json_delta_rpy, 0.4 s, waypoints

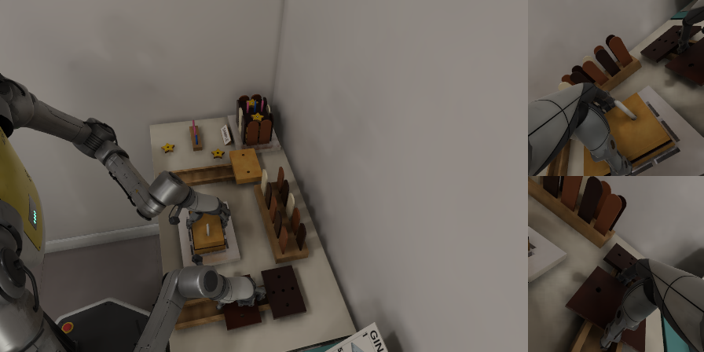R 520 -224 29, 0 0 -100, 98 -18 0, 104, tips 9 -9 133, 25 111 135, 7 111 136, -11 44 71. L 523 25 71, 0 2 -100, -98 20 0, 90, tips 9 11 131, 26 -95 135, 7 -96 135, -11 -96 131. Base. Camera 314 -623 1105, 34 56 -75, 90 -44 8

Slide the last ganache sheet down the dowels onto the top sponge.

{"right": {"position": {"x": -0.1, "y": 0.2, "z": -0.4}, "grip": 0.82, "thumb": {"thumb_x": 0.0, "thumb_y": 7.3, "thumb_z": 2.1}, "index": {"index_x": 0.0, "index_y": -2.9, "index_z": 1.0}, "middle": {"middle_x": 0.0, "middle_y": -3.0, "middle_z": 0.0}, "ring": {"ring_x": 0.0, "ring_y": 0.0, "ring_z": -3.0}}, "left": {"position": {"x": -0.7, "y": 0.0, "z": -1.6}, "rotation": {"roll": 0.0, "pitch": 0.1, "yaw": 0.0}, "grip": 0.98, "thumb": {"thumb_x": -1.1, "thumb_y": 7.9, "thumb_z": -3.6}, "index": {"index_x": -1.1, "index_y": -7.4, "index_z": 0.0}, "middle": {"middle_x": 0.0, "middle_y": -8.0, "middle_z": 0.0}, "ring": {"ring_x": 0.0, "ring_y": -8.0, "ring_z": 0.0}}, "base": {"forward": -0.1, "left": -0.1, "turn_left": 0.0}}
